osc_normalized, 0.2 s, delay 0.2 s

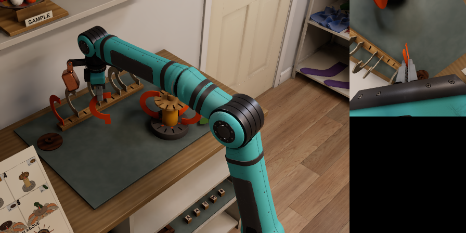R 789 186 173, 0 0 -100, -88 47 0, 3. Base. Camera -365 741 1176, 60 -46 -65, -59 -81 3

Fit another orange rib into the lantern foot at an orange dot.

[-0.177, -0.171, 0.021, 0.006, -0.002, 0.385, 1.00, 0.000, 0.000, 0.000]
